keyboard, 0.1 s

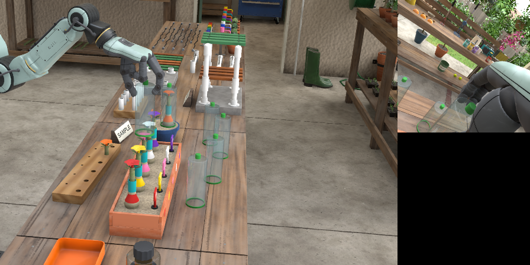R -129 483 1518, 25 97 -7, 92 -26 -29, 51, tips 19 21 149, 31 91 150, 8 91 150, -13 51 68. Base. Camera 817, 2 37 93, 100 -5 0

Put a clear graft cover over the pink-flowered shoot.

> f16 x15
